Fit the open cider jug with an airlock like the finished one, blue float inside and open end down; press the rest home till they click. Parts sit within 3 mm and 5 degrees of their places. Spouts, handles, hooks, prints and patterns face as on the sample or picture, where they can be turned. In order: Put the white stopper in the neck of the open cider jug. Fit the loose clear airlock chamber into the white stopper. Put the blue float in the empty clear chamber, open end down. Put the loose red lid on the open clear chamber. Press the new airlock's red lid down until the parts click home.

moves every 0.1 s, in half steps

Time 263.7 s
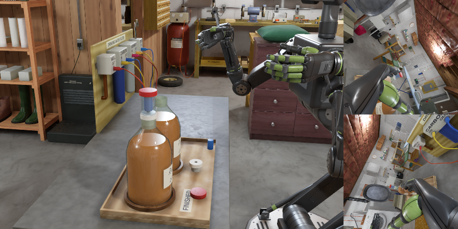C520 R543541612514484402407532482096t515488623i521606624m504606625r487607622l472604602e590614675 L571539480415486551552484584096t515512623i521394624m504394625r487393622l472396602e629620480

R501502503 L501502503
Lm500502500
Li498500500m500519499r500511501l500502501
Li496500500m500544485r500542494l502524507
Li495500500m502556462r502564467l506554496
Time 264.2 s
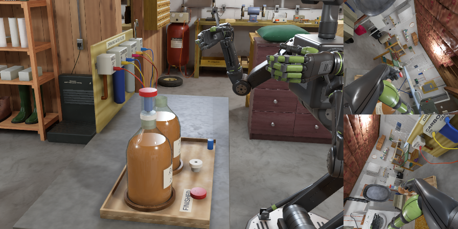C520 R543541612514484402407532482096t515488623i521606624m504606625r487607622l472604602e590614675 L571539480415486550552483584087t515512623i518395624m504426618r487421621l473409608e629620480

Lm502543456r503553448l507562468
Li498500500m502519468r502525453l504539454
Lm501505486r501504475l502513462
Lm500501494l500499483
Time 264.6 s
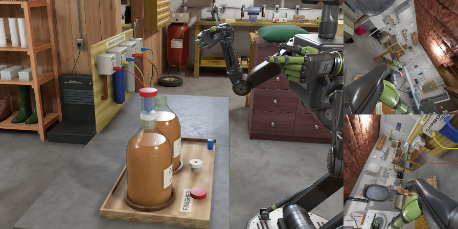C520 R543541612514484402407532482096t515488623i521606624m504606625r487607622l472604602e590614675 L571539480415486551552483584071t515512623i516395624m506457579r490460568l478461563e629620480

Lt500499500i499501500m500500495r500500497l501500495
L496508503497500496500t500489501i499511501l501500498
L490518506494500493500t500488501
L479534512489500486500t500485501i500515501l500500499
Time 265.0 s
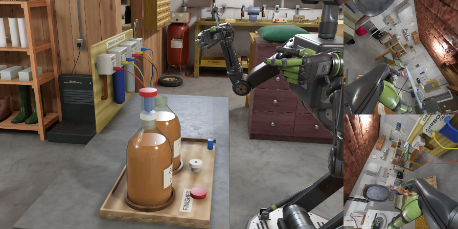C520 R543541612514484402407532482096t515488623i521606624m504606625r487607622l472604602e590614675 L569542481414491551552484584056t515502624i515405625m506456574r490460566l479461560e629620480

L465550519484500477500t500487500i500512500
L456562523481500471500t500493501i501507501m500500499r500499499l500500499
L453568524479498470500t500481499i501518499m500500497r500499498l500500498
L453570524479498470500t500492500i500507500m500500499r500500499l500500499
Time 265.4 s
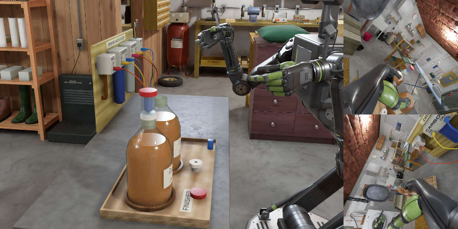C520 R543541612514484402407532482096t515488623i521606624m504606625r487607622l472604602e590614675 L559556486415517550548486587032t515486625i516422626m506456573r490460565l478461559e634620479

L452568526480498468500t501482498i501517498m500500498r500500498l500499498
L452568526480498468500t500507500i500492500m500500502r500500501l500500501
L454570527479500470500
L454570527479500470500
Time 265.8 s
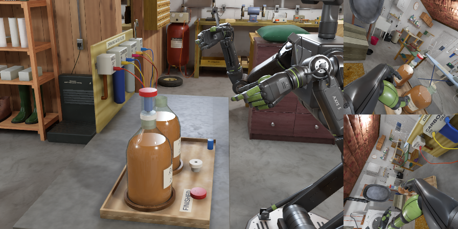C520 R543541612514484402407532482096t515488623i521606624m504606625r487607622l472604602e590614675 L549572491422543545545489589035t515487624i516418625m506456574r490460565l478461559e637615474

L453568529480498468500
L453568529480498468500t500502500l501500500
L453570529479500470500
L455572530479500470500
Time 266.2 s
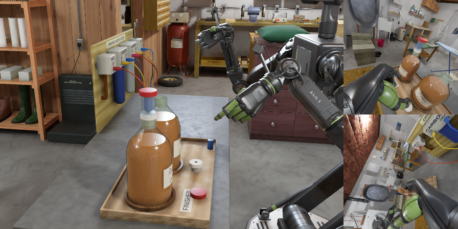C520 R543541612514484402407532482096t515488623i521606624m504606625r487607622l472604602e590614675 L538588497435567536542493590039t515491624i516416625m506456574r490460566l479461559e632603467

L457572530480498468500
L458572533480498468500
L459574536480500468500
L460576538480500468500
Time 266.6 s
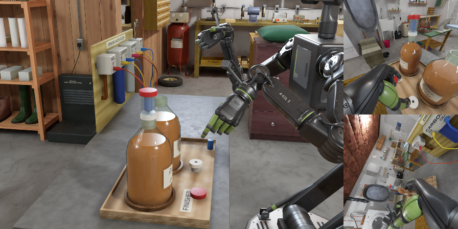C520 R543542612514484402407532482096t515488623i521606624m504606625r487607622l472604602e590614675 L530602502450583525540497592039t515491624i516416625m506456574r490460566l479461559e616600470

L461576539481500471500
L468580536485502480500
L476584526
L486574515498500499500
